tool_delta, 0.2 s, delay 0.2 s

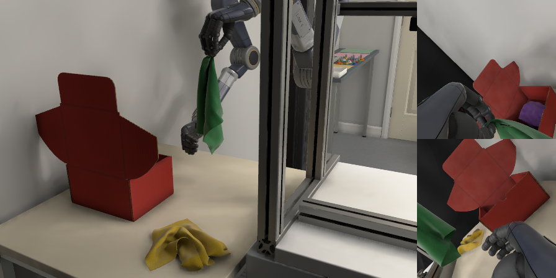R -26 444 1224, 49 11 -86, -87 0 -49, 45, tips 15 17 124, 21 77 126, 4 77 126, -13 78 122, -28 79 109. L 5 154 1089, -31 94 -12, 90 33 30, 0, tips 16 -41 123, 21 -56 125, 4 -56 125, -13 -52 122, -27 -54 110. Base. Camera 549, -1 34 94, 100 3 0

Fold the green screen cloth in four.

R503508500509499499499t500500500i500500500m500500500r500501500l500500500 L507496501497507522499t500498499i500502499m500499500r500499500l500500500 B500500500
